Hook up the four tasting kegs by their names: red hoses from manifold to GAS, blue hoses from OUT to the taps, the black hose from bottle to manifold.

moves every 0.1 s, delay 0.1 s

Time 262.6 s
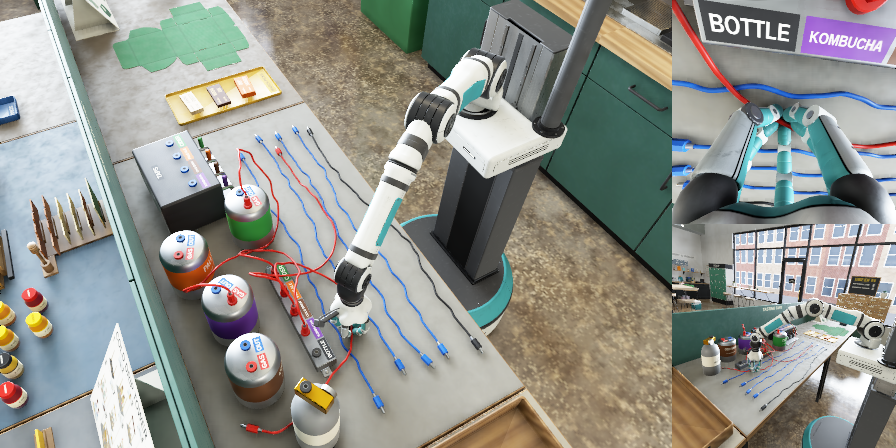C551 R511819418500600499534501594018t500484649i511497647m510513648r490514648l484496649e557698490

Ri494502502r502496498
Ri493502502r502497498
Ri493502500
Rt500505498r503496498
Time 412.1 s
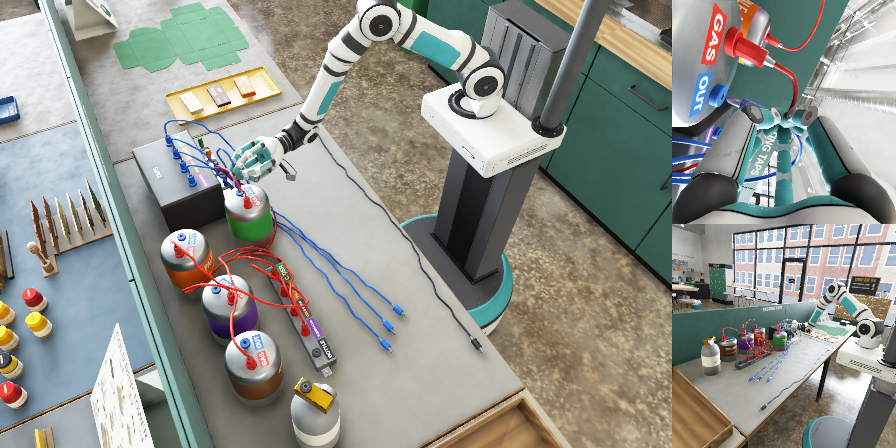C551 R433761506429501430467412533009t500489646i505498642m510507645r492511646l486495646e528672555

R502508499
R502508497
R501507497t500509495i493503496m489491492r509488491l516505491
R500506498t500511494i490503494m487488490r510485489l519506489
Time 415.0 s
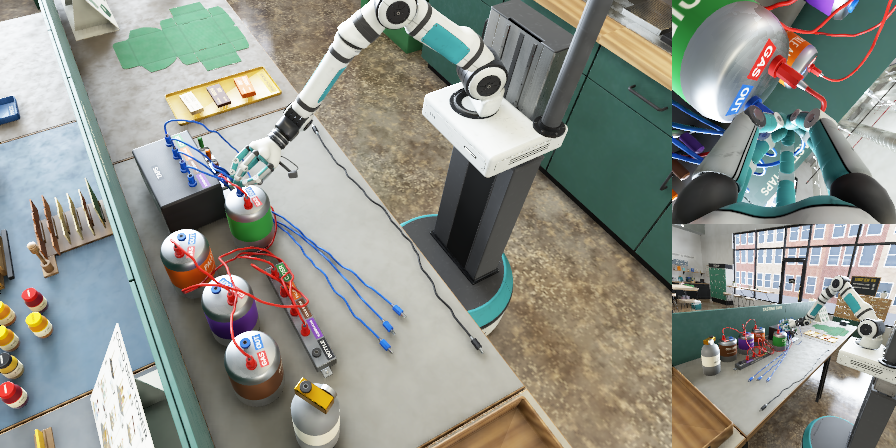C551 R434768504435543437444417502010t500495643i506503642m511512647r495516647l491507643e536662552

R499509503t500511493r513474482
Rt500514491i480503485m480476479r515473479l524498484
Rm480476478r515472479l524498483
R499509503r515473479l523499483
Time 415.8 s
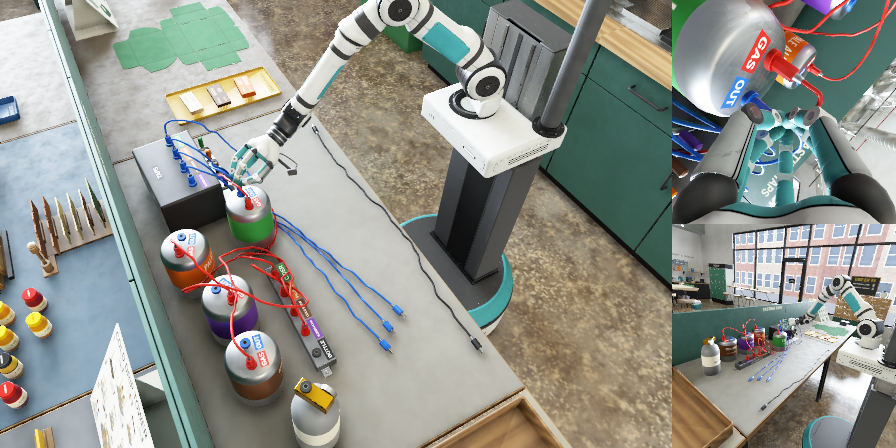C551 R433766504436545438442419502010t500490643i506499641m511509646r493513646l490503643e538660553

R503499505t500485504i518493506m503511502r493506501l487488505
R505501507t500487503i508497502r494505501l490491503
R509499510t500490503m501502501l497498501
R514499514i499501500r497502501l501501500
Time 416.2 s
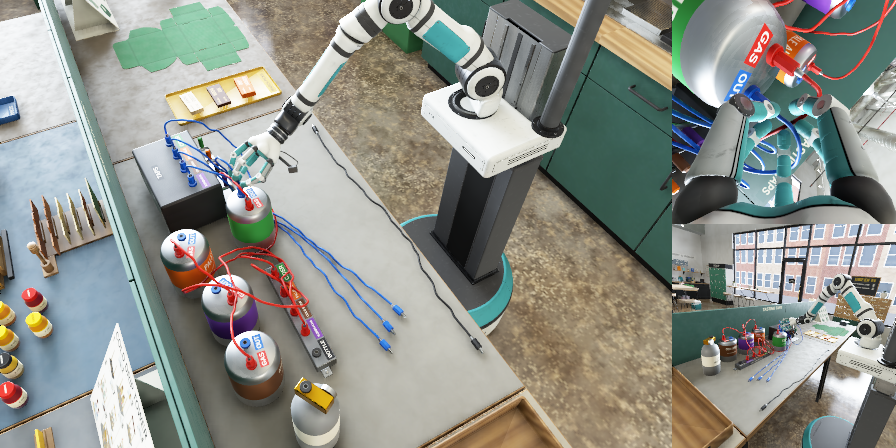C551 R434766505436545438441419502031t500478645i523492647m514519647r486519646l476491647e539659553

R518496518t500498501r501499500
R522495522t500504499m498498499
R525495523t500506499
R523496522
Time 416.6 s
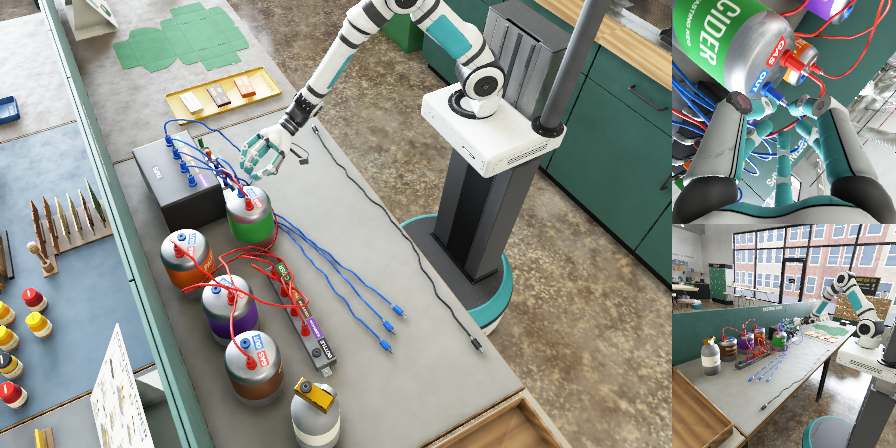C551 R443765514436545438441419501033t500474647i522493647m514519647r486519647l478493647e543655557

R514497513r501499500
R505499505
hold
hold
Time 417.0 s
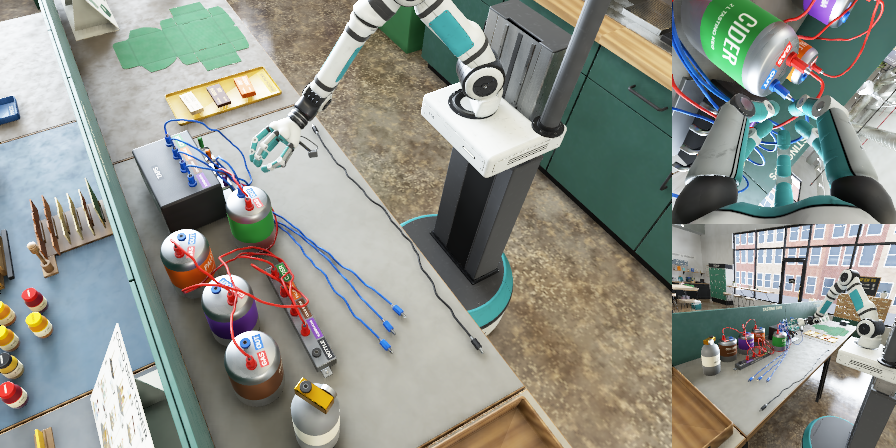C551 R448764518436545438441419501030t500477647i522493647m513518647r486518646l478493647e546651560

hold
hold
hold
R501500500
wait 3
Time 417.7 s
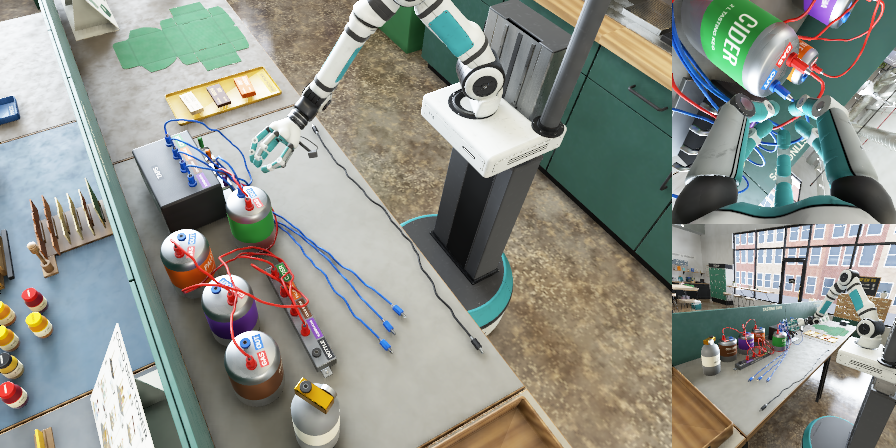C551 R448764518436546438441419501029t500477647i522493647m513518647r487518646l478493647e546652560

R507496505t500497500i503499500m502503500r498503500l497499500
R513492511500502499500t500493500i506498500m504505500r496506500l494498500
R521486515500508497500t500490500i509497500m506508500r494508500l491497500
R529481514500513494500t500489500i511496500m507509500r493510500l489497500
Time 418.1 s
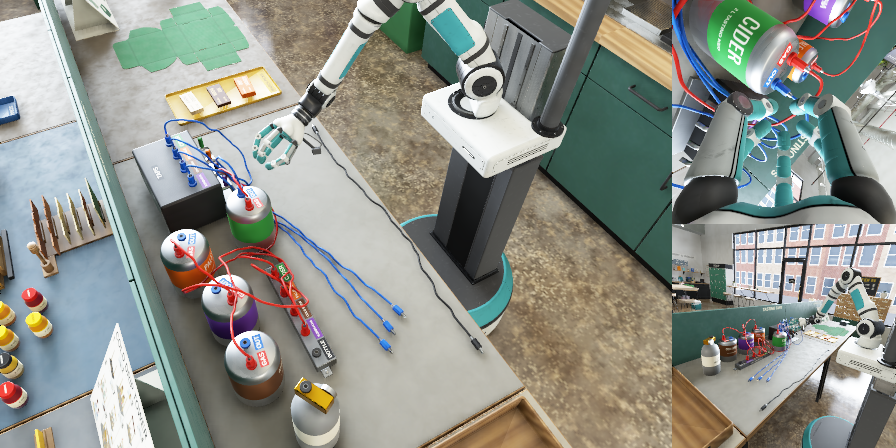C551 R451762521435546440440420503037t500473647i525492647m515521647r484521646l475492647e548649561

R538474502499515493500t500489500i512496500m507510500r493510500l488496500
R544470489498516492500t500489500i512496500m507510500r493510500l488496500
R544471474498513491500t500491500i510497500m506509500r494508500l490497500
R541476462497510491500t500494500
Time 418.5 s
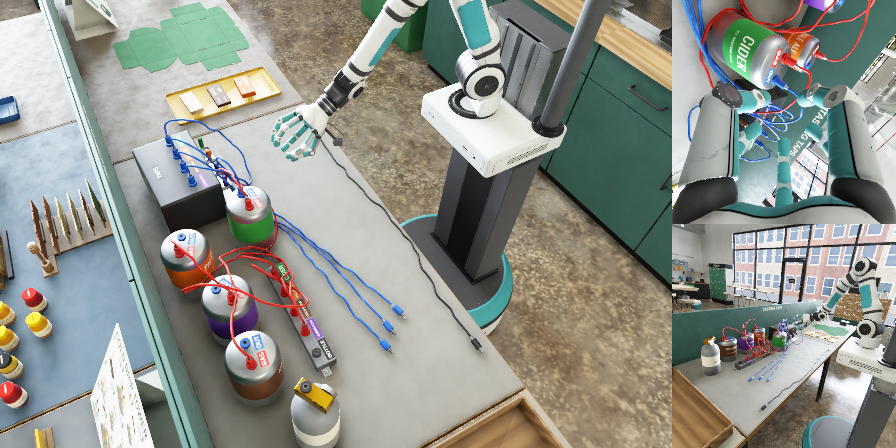C551 R468751521428553455434427519064t500460647i538488647m523532647r477532646l462488647e570637559

R537482454495508490500m502503500
R535488451494506488500
R533494449493505486500
R531498447493505484500
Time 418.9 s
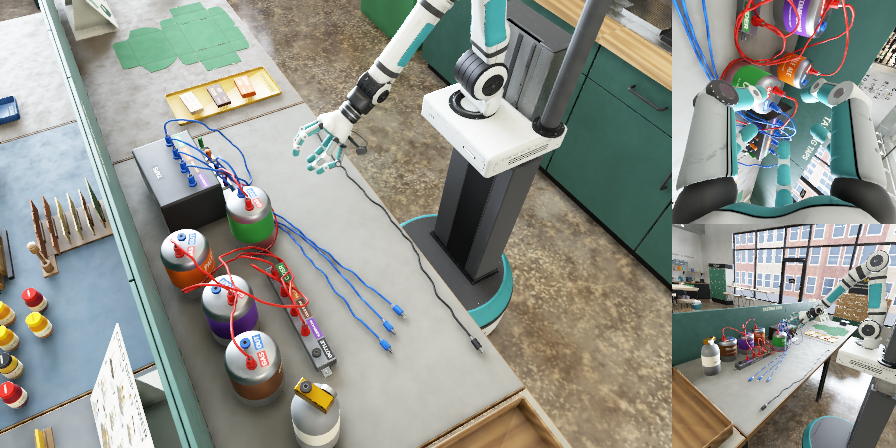C551 R487744497434563458425444534073t500455647i543486647m526536647r474536646l457486647e591632556

R529503446493506482500
R528507446494506481500
R527513446495507479500
R526516445496508478500
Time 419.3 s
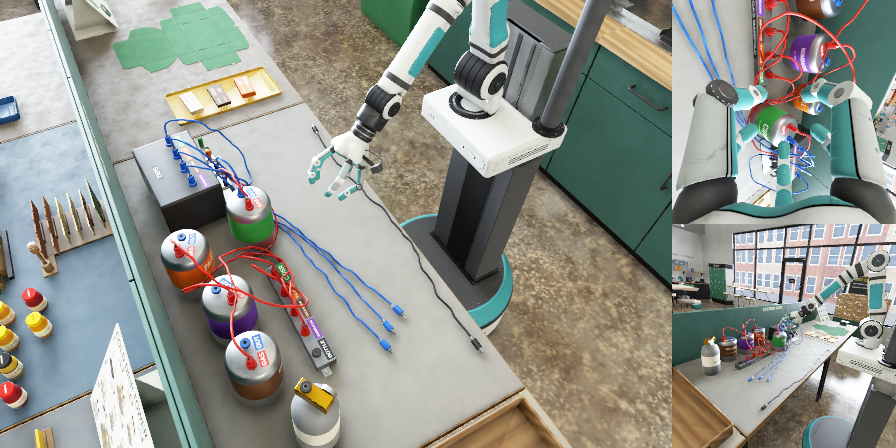C551 R498746477448574458417467544073t500455647i543486647m526536647r474536646l457486647e590632553

R525520445498509479500
R524523447500511479500
R523527450502513480500
R522530452504514481500
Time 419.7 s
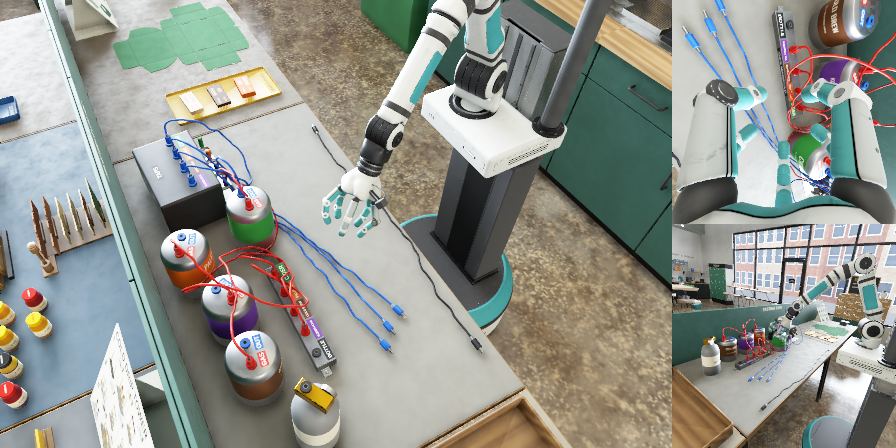C551 R509756453468588464419495559073t500455647i543486647m526536647r474536646l457486647e582636538

R520533454505515482500
R519536456506517483500
R518540459507518485500
R516542461508519488500
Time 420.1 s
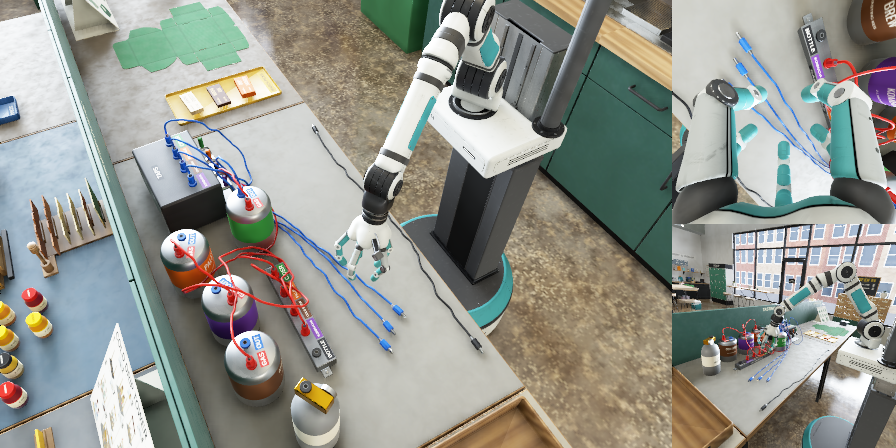C551 R519773432486597479437508577073t500455647i543486647m526536647r474536646l457486647e573649517

R514544466509520490500
R513545471509519491500
R509540479508516493500
R505532488506513496500
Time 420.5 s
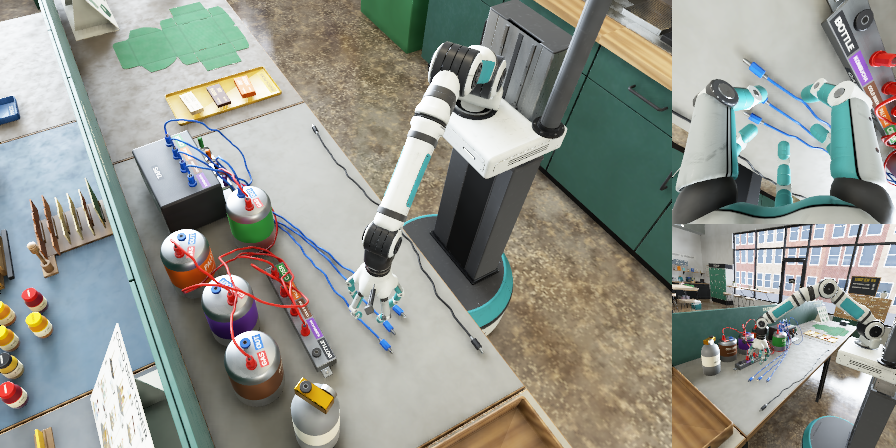C551 R525793418497600496463503593073t500455647i543486647m526536647r474536646l457486647e567671497

R503520495502507498500
R502511499
R501504501
R500501501500500500500
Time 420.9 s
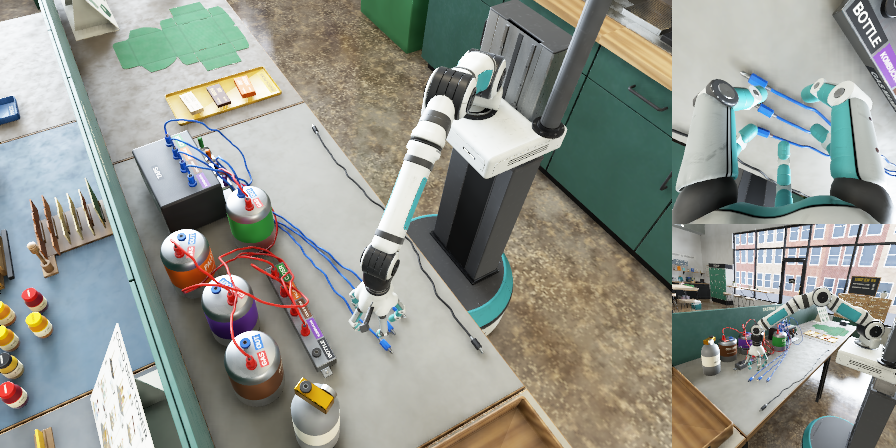C551 R526802415500600500472500596073t500455647i543486647m526536647r474536646l457486647e566682491

hold
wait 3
R500498501
hold
R500498502
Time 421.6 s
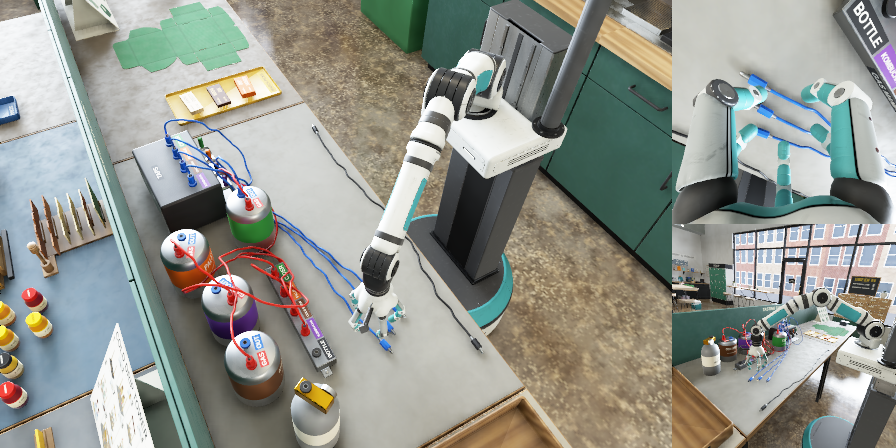C551 R526802415500600500472500596073t500455647i543486647m526536647r474536646l457486647e565683491

R500498502
hold
hold
R501511497499498500500t500504500i497501500m498497500r502498500l503501500
R502523493499495501500t500507500i494502500m496494500r504495500l507502500
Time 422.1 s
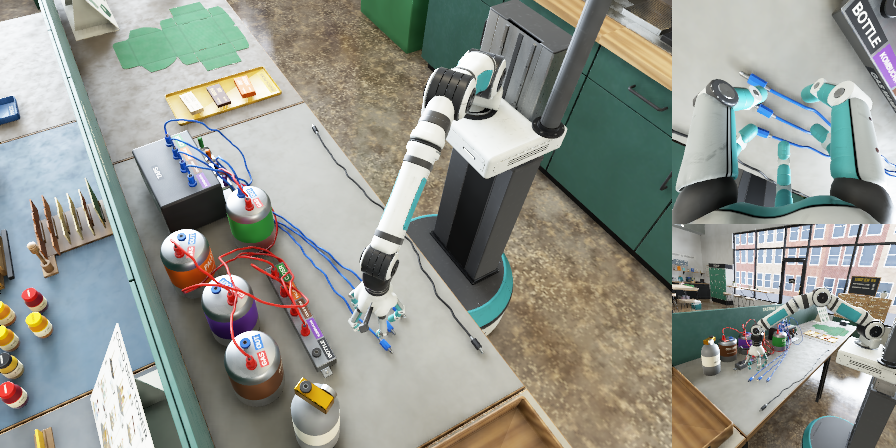C551 R526801415500600500472500596073t500455647i543486647m526536647r474536646l457486647e565682491

R503529492500495501500t500510500i491503500m494492500r506492500l510503500
R502528493500496500500t500511500i489503500m493491500r507491500l511503500
R501525497499497500500t500511500i488503500m493490500r507491500l511504500
R501519500t500512500i488503500m493490500r507490500l511504500
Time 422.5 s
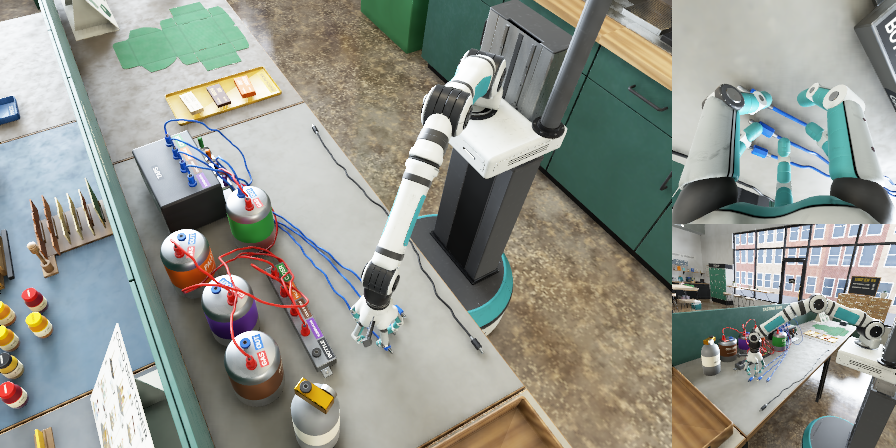C551 R527815411500600500465500594052t500467647i533489647m520528647r480528647l467489647e565694486

R501512501t500512500i488504500m493490500r507490500l512504500
R500506501t500512500i489504500m493490500r507490500l512504500
R500503502t500511500i488504500m493490500r507490500l512504500
Rt500506499i489504499m493491499r507490499l500499499
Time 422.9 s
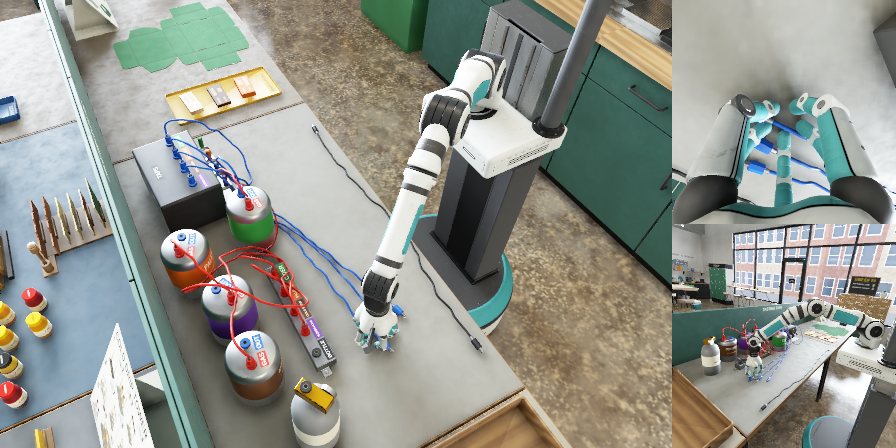C551 R527819411500600499464501593029t500479647i522493647m513518647r486519647l477493647e564697486

Rt500507499i494502499m496494499r503495499
Rt500503499i497501499r503497499l500499499
Rt500509495i490503494m492490493r509492493l515505494
Rt500515490i480506486m486482485r516483485l526509486
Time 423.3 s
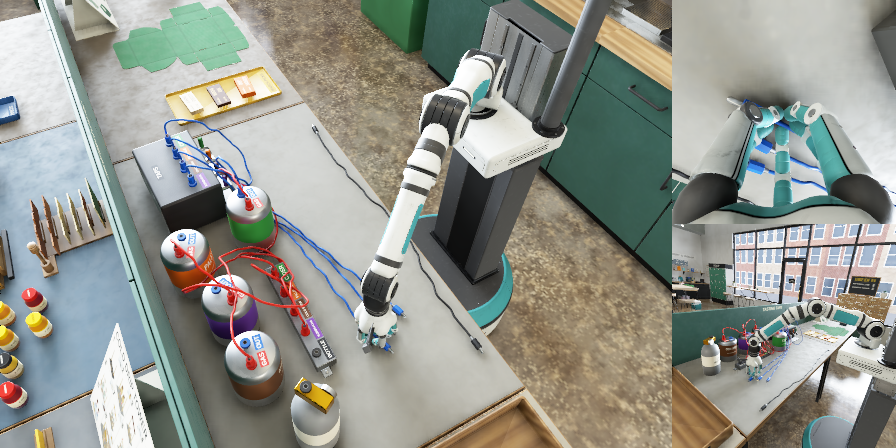C551 R526819411500600499464500593014t500487647i513496646m509512647r488511647l479493646e564697486

Rt500520486i474508480m482476478r520477479l532510480
Ri479507483r518478480l528509481
Rt500518488r517479481l525508482
Rm483479481
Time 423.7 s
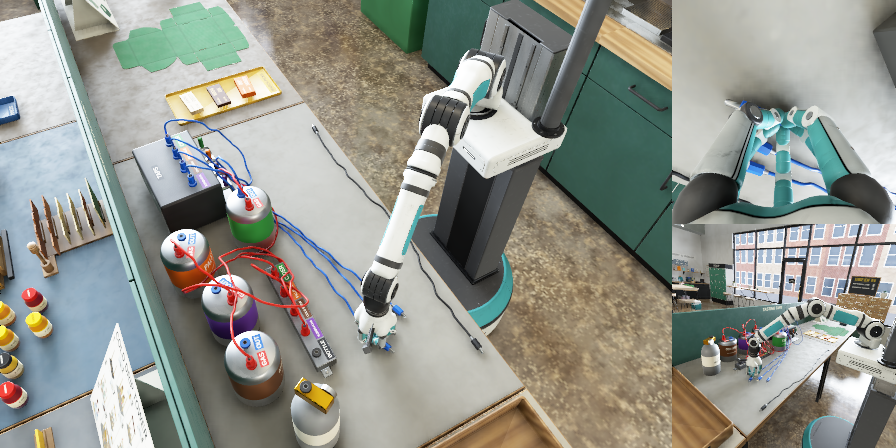C551 R526820411499600499464500593008t500489645i505498642m508509645r492509645l487496645e564697486

hold
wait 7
R501496502
R501489502
R499479502t500516490i484505488m485481484r515482484l522507485
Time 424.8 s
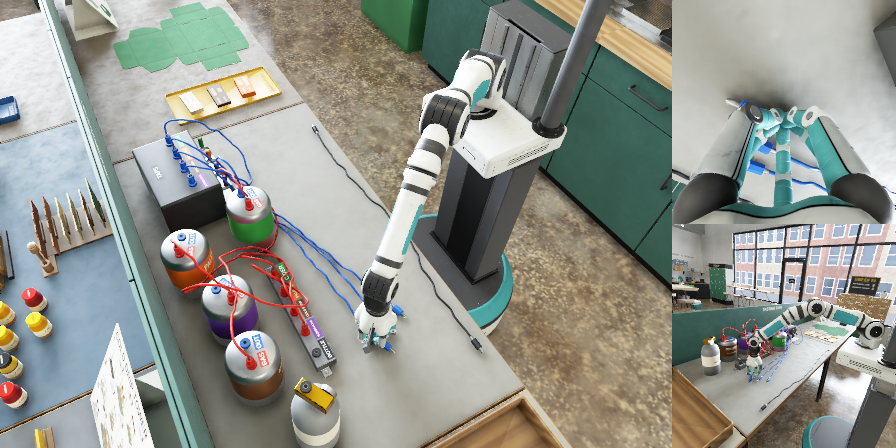C551 R527819411500600499464500593008t500489645i505498642m508509645r492509645l487496645e564697486

R497470503499499500500t500510495i492503495m489488491r510488491l514505492
R495464506496494502500t500507497i495501497m492491494r508492494l510504495
R493459507493488505500t500507496l511504494
R490455509490484508500m491491493r509491493
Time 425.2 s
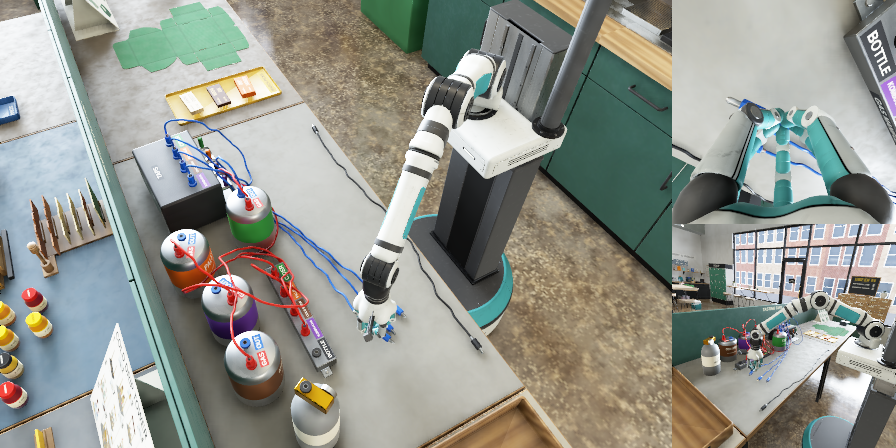C551 R524803413496600493456504589009t500489646i505498642m509509646r491509646l486496645e566682491

R486453511488482510500t500508495
R483453514488482512500t500499500i506499503m498501500r501502500l499500500
R481455515488483514500t500503499i501500501m495497498r505497498l504501498
R480457515489484515500t500507496i496501498m492493494r508493494l510503495
